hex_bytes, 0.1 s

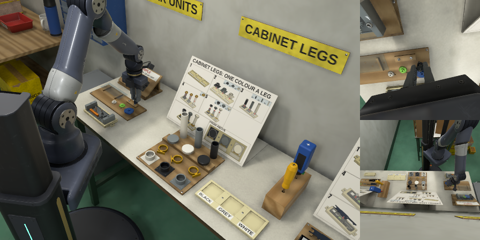R -166 804 1168, 0 100 -1, 82 0 -57, 19. Base. Camera 877, 3 62 78, 100 -4 0

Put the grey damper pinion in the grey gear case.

7BD7ED7EB8018008E3FF2800800800
